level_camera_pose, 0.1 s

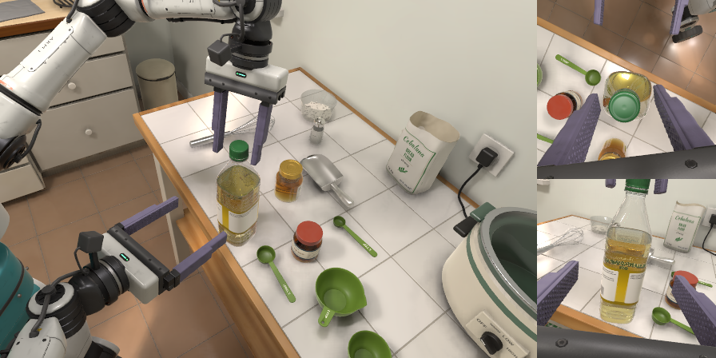R -96 553 408, 60 20 77, 79 0 -61, 116. L -25 455 502, -9 97 -21, -93 0 38, 66. Camera 721, 5 72 69, 100 -7 0
R476638352560520577579500439116 L494614376491597479407500538066

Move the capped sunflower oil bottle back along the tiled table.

R473637349560520577579500439116 L494614375501595469400500499066
